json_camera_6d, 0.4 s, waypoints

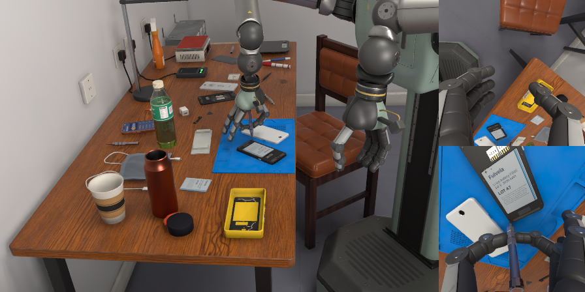R 101 -58 1523, 5 82 57, -93 25 -27, 5, tips 0 -13 129, 23 81 144, 0 10 131, -23 81 144. L 289 34 1012, -8 90 42, -91 10 -40, 52, tips 0 36 145, 23 -34 146, 0 -34 146, -23 -34 146. Base. Camera 770, -8 -87 -49
{"right": {"position": [0.101, -0.058, 1.523], "rotation": [0.365, 0.513, -0.777, -0.930, 0.247, -0.274], "gripper": 0.005, "thumb": [0.000, -0.013, 0.129], "index": [0.023, 0.081, 0.144], "middle": [0.000, 0.010, 0.131], "ring": [-0.023, 0.081, 0.144]}, "left": {"position": [0.289, 0.034, 1.012], "rotation": [0.405, 0.418, -0.813, -0.911, 0.103, -0.401], "gripper": 0.052, "thumb": [0.000, 0.036, 0.145], "index": [0.023, -0.034, 0.146], "middle": [0.000, -0.034, 0.146], "ring": [-0.023, -0.034, 0.146]}, "base": [0.000, 0.000, 0.000]}

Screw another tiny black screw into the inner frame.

{"right": {"position": [0.101, -0.059, 1.522], "rotation": [0.352, 0.515, -0.781, -0.935, 0.241, -0.261], "gripper": 0.000, "thumb": [0.000, 0.008, 0.113], "index": [0.023, 0.082, 0.144], "middle": [0.000, -0.023, 0.098], "ring": [-0.023, 0.082, 0.144]}, "left": {"position": [0.288, 0.034, 1.012], "rotation": [0.405, 0.419, -0.813, -0.911, 0.103, -0.400], "gripper": 0.053, "thumb": [0.000, 0.036, 0.145], "index": [0.023, -0.034, 0.146], "middle": [0.000, -0.034, 0.147], "ring": [-0.023, -0.034, 0.147]}, "base": [0.000, 0.000, 0.000]}
